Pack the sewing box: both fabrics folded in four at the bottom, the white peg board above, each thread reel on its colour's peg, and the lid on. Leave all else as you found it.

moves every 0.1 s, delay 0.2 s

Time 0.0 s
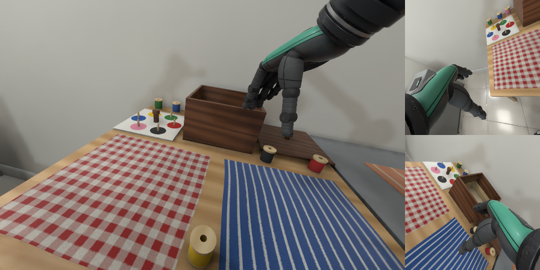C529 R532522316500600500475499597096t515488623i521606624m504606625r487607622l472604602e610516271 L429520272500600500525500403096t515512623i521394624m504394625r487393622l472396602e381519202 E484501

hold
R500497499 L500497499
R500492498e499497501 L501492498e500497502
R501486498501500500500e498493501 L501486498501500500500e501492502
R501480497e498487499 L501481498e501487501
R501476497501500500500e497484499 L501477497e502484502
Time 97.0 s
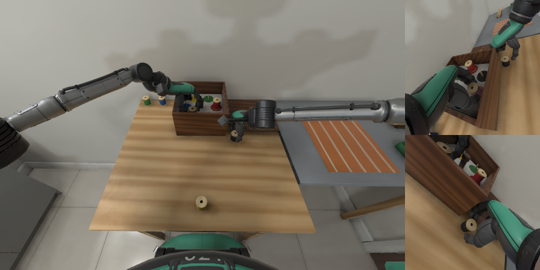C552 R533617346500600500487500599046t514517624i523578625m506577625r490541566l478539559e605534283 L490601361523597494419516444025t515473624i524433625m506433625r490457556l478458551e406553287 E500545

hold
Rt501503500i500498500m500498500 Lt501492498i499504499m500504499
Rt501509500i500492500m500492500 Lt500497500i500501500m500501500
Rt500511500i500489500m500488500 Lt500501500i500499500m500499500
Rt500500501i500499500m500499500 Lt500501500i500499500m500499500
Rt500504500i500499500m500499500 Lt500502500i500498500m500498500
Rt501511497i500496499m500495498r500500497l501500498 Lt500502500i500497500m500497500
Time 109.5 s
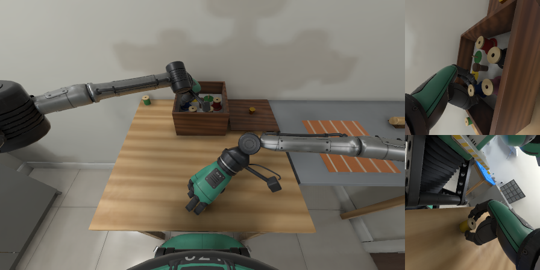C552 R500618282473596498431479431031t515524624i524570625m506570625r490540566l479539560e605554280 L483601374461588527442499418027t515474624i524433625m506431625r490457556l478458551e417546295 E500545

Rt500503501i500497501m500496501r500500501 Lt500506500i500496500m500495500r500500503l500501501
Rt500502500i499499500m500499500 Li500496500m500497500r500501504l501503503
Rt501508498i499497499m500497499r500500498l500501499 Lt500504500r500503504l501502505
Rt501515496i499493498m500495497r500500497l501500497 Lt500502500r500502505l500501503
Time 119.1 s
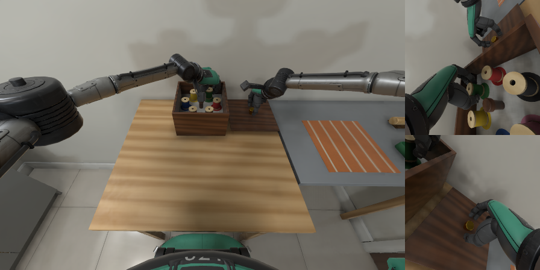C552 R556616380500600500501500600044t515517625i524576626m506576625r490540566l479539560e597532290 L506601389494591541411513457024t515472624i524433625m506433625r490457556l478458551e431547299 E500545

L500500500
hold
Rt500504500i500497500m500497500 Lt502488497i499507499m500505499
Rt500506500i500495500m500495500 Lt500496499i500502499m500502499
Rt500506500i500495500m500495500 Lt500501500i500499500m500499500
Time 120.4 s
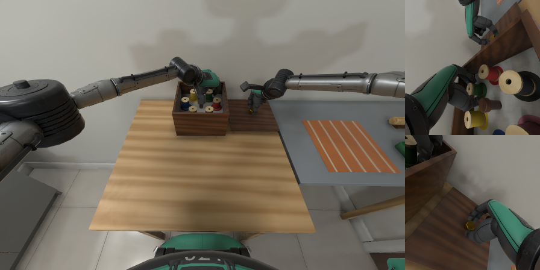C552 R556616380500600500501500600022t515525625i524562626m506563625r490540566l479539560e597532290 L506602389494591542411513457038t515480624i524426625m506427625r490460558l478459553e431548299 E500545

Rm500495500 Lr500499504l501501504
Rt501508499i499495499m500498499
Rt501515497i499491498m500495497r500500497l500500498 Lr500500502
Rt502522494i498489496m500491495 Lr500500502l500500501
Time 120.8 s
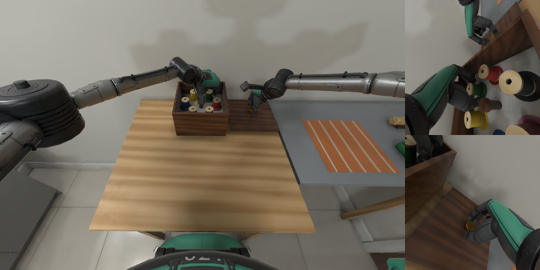C552 R556616381500600500501500600021t515525625i524562626m506559626r490540566l479539560e597532290 L506602388494591542411513457040t515480624i524426625m507425625r490460564l479461558e431548299 E500545

Rt502518495i498491497m500492496r500500497l501500497
R500497500t502517495i498491497r500500497 L500497500r500500501
R502485500r500500497l501501498 L500485500
R504470501r500500497l500500498 L499471499499500500500
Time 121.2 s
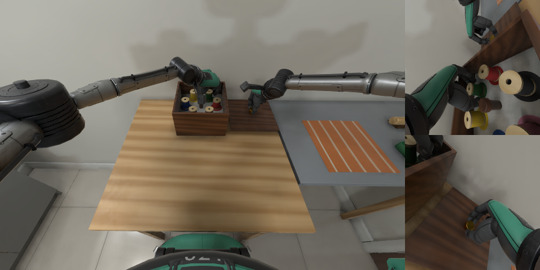C552 R556616380500600500501500600017t515527625i524560626m507559625r490540563l479539557e597532290 L506602388494591541411513457040t515480624i524426625m507425625r490460566l479461560e431548299 E500545

R504455501t502519494i498489496m499492496r500500497l500500498 L495459496499498500500
R504448500t502521494i498488496m499491496l500500498 L489458491498495500500
R502444499t502523492i497487495m499490495r500501497l500501498e507476491 L478469482496490499500
R498444499l500501498e503476493 L467485475494486499500e464485489
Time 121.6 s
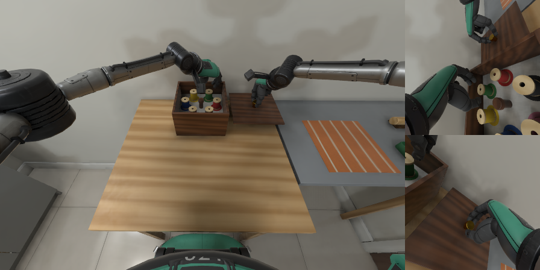C552 R558603381500600500501500600017t515528624i524560626m506559625r490540559l479540554e600528287 L505590387493591541411513455040t515480624i524426625m507425625r490460566l478461560e429543299 E500545

R487449499l500501498e498480498 L461495471493484499500
R474456498i498486495r499501499e490483502 L461496471493483498500
R460473496e483488510 L461498470493483497500
R449487495e477491514 L461496471493483497500
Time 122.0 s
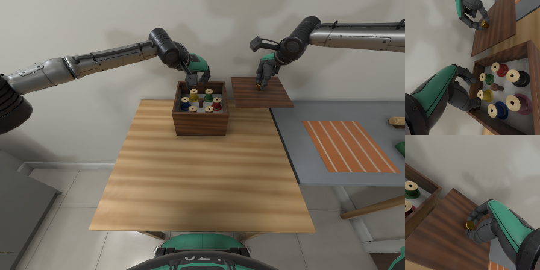C552 R555582380500600500501500600016t515528624i524561626m506558625r490541557l478541552e601519285 L492584377488594532422511438040t515480624i524426625m507425625r490460566l478461560e415537295 E500545

R444497494t502522493m500491496r500502499l500501500e473493515 L461496470493482497500
R444497494501500501500e471493515 L461496470493482497500
R445498494502500502500e471495514 L460497470494483496500
R445498494503500503500e471497513 L460496470494483496500
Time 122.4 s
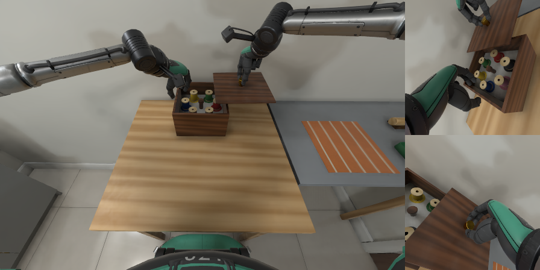C551 R534578378499600500501500600016t515528624i525560626m506558625r490543556l478542551e593515290 L476583365486597520440508420040t515480624i524426625m507425625r490460566l478461560e401536287 E500545

R445499493504500504500e472498511 L461496470494482496500
R447499493505500505500e473500510 L461496470494482495500
R456499494505499504500e477501508 L460496470495483495500
R467499496503499503500e482502506 L460495470495483495500
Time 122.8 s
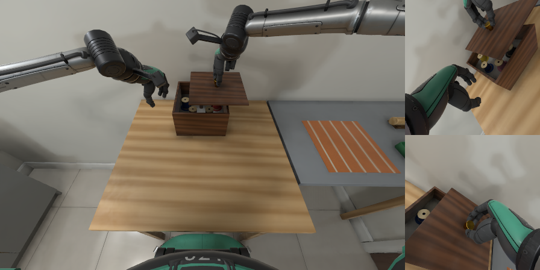C552 R511577376495600504501496600016t515528624i525560626m506558625r490543556l478542551e581513295 L460581352489599510462505407040t515480624i524426625m507425625r490460566l478461560e389535275 E500545

R482499498502500502500e491502503 L461496470496482495500
Re497500502 L463496471496483494500
L469497475497486495500
L476497481498490497500
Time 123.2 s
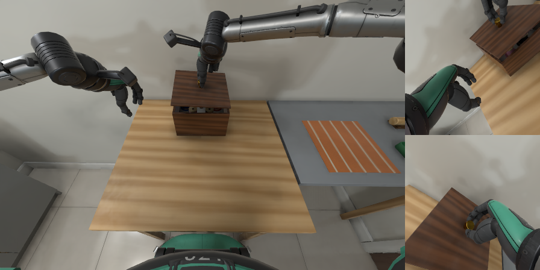C552 R499578375491599509501492600016t515528624i525560626m506558625r490543556l478542551e573514298 L444579339495600503487503401040t515480624i524426625m507425625r490460566l478461560e379534260 E500545

L487499489498494498500
L495500497
hold
hold
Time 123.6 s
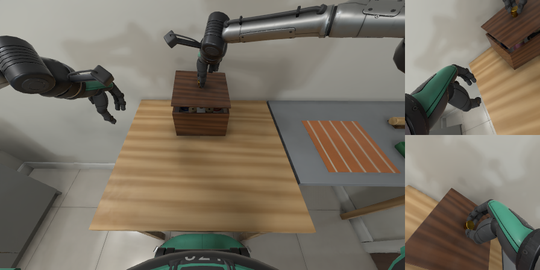C552 R499578375491599509501491600016t515528624i525560626m506558625r490543556l478542551e573514298 L436579333500600500499500400040t515480624i524426625m507425625r490460566l478461560e375534248 E500545

R500498499
hold
Ri497485495m500492497 L500499499
R500497498 L500499499
hold
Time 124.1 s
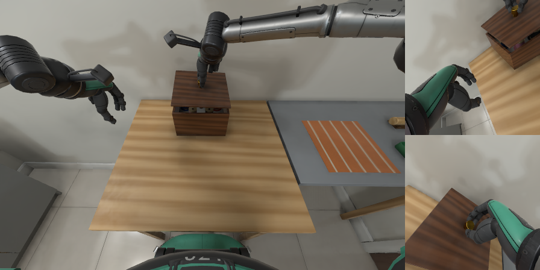C552 R499578375491599509501491600016t515528624i525560626m506558625r490543556l478542551e573514298 L436579333500600500499500400040t515480624i524426625m507425625r490460566l478461560e375534248 E500545

R500498499
hold
hold
R500503500502503502500
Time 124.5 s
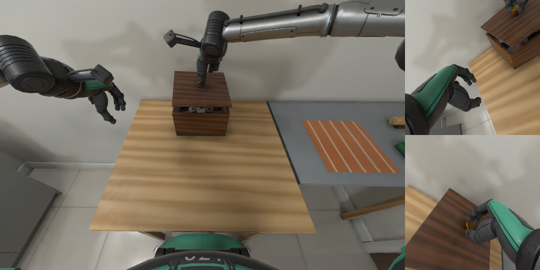C552 R499577374491599509501491600016t514528624i525560626m506559625r490543556l478542551e573514298 L436579333500600500499500400040t515480624i524426625m507425625r490460566l478461560e375534248 E500545

R499508501504506503500
R499509501503505502500t504522493i496485494m499491496
R499506501
R501503499
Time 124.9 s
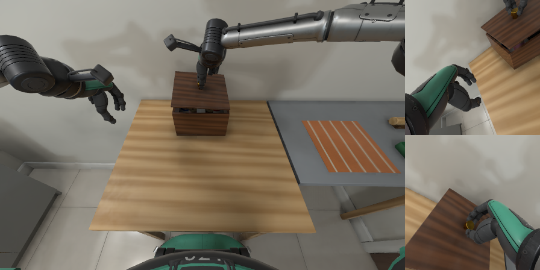C552 R499580375489599512506488599016t514528624i525560626m506559626r490543556l478542551e573515298 L436579333500600500499500400040t515480624i524426625m507425625r490460566l478461560e375534248 E500545

R502501497
R503499497 L500499499
R503499497
R502503498498500498500
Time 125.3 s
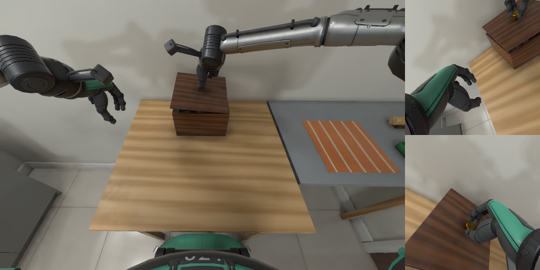C552 R499582375489599513507488599016t514528624i524560626m506558625r490543556l478542551e573516298 L436579333500600500499500400040t515480624i524426625m507425625r490460566l478461560e375534248 E500545

R499507500496500495500
R497508502495500494500
R497507502495500495500
R498505502497501497500e489500502
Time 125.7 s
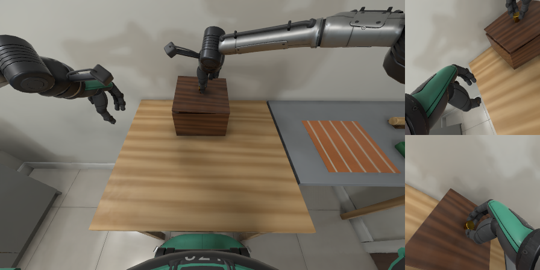C552 R500584374493599509507491599016t514528624i524560626m506558625r490543556l478542551e572516299 L436579333500600500499500400040t515480624i524426625m507425625r490460566l478461560e375534248 E500545

R499504501498500498500
hold
R500500500t505522493m500493497
hold
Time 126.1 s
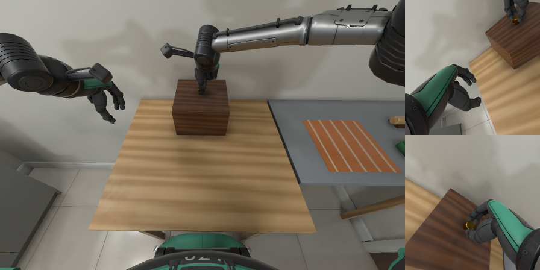C552 R499585375498600505506496600016t514528624i524560626m506558625r490543556l478542551e567516299 L436578332500600500499500400040t515480624i524426625m507425625r490460566l478461560e375533248 E500545

hold
R500501500t502512497i498492497m500496498
Rt499500500i500499500m500499500
Rt500499500i500501500m500501500
Rt500499500i500502500m500502500
Rt500499500i500502500m500502500
Rt500498500i500502500m500503500
Rt501493500i499510500m500511500r500498504l501498502
Rt501490500i499513499m500514500r500499503l500499503
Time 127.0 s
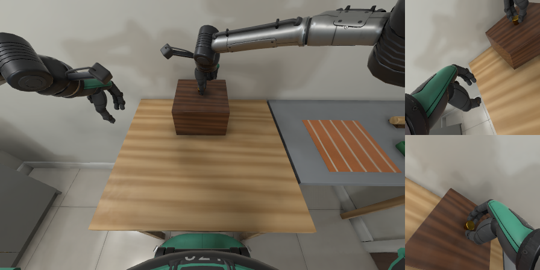C552 R499586375498600504506496600021t514525625i525563626m506561625r490543556l478542551e567517300 L436578332500600500499500400040t515480624i524426625m507425625r490460566l478461560e375533248 E500545

Rt501494500r500498506l501498505
R500500500t500499500r500500504l500499504
Rt500501500i500501500r500500504
Rr500500502l500500502
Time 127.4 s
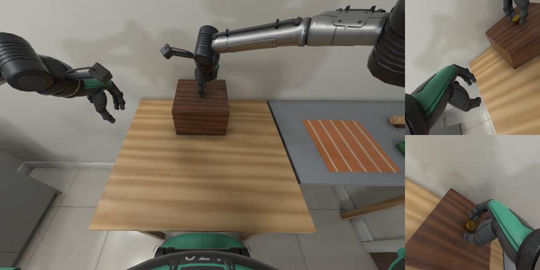C552 R499586375498600505506496600042t515517625i524575625m506574625r490541560l478540554e567517300 L436578332500600500499500400040t515480624i524426625m507425625r490460566l478461560e375533248 E500545

R500491500r500500502
R500476500l501500502
R508468494m501500500r500500502
R522473484r500499501e527480488
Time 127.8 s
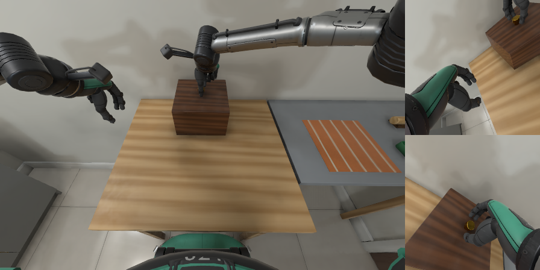C552 R499585375498600504506496600043t515518625i524576625m506575625r490541564l478540558e567516299 L436578332500600500499500400040t515480624i524426625m507425625r490460566l478461560e375533247 E500545

R536483475499500500500r500499501l500499501
R544494469498499500500
R547501466498498499500
R548504466
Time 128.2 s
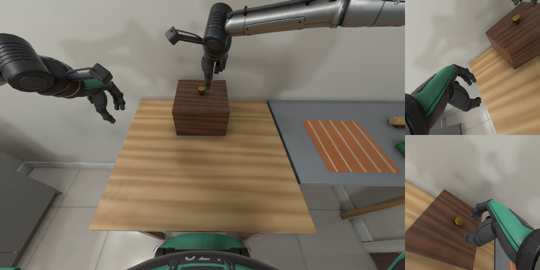C552 R507575370498600505506495600043t515518625i524576625m507575625r490541566l479539559e577510295 L436578333500600500499500400040t515480624i524426625m507425625r490460566l478461560e375534248 E500545

R547504466498499499500e547501470
R547504466498499500500e544501466
R547503466498498500500
R547504466498498499500
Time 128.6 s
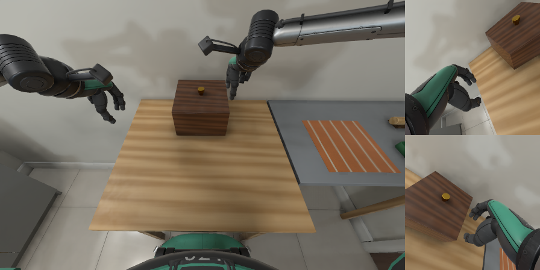C552 R526576356499600504504497600043t515518625i524576625m507575625r490540566l478539560e597510285 L436578333500600500499500400040t515480624i524426625m507425625r490460566l478461560e375534248 E500545

R547504466498499499500
R547504466498499499500
R542503470
R534503476498499499500
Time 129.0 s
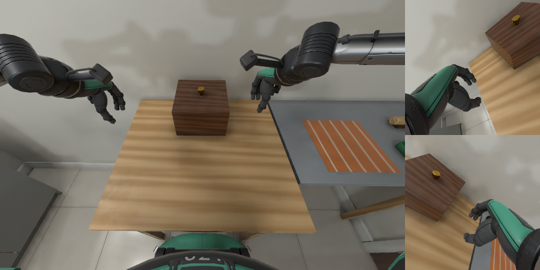C552 R546577342499600502502498600043t515518625i524576625m507575625r490540566l478539560e615514268 L436578333500600500499500400040t515480624i524426625m507425625r490460566l478461560e375534248 E500545

R522502484
R510501492
hold
hold
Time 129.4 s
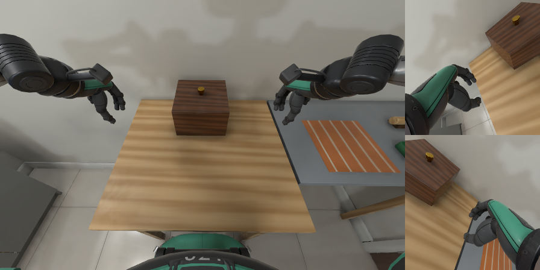C552 R560578332500600501501499600043t515518625i524576625m507575625r490540566l478539560e625523252 L436578333500600500499500400040t515480624i524426625m507425625r490460566l478461560e375534248 E500545

hold
hold
hold
R501500501
hold
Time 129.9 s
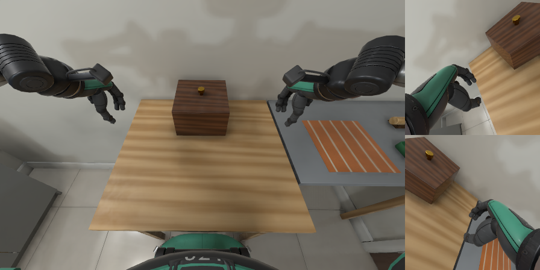C552 R561578332500600500501500600043t515518625i524576625m507575625r490540566l478539560e625524251 L436578333500600500499500400040t515480624i524426625m507425625r490460566l478461560e375534248 E500545

hold
R500500500
hold
hold
